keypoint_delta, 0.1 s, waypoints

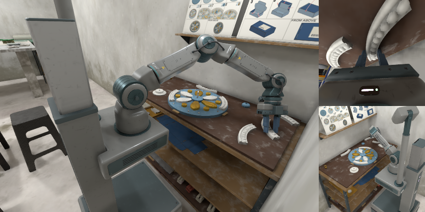R 526 425 554, 0 90 -44, 100 0 -1, 33. Base. Camera 458, 1 49 87, 100 -2 0

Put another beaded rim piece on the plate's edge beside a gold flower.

R500497500509499501489499500 B500500500
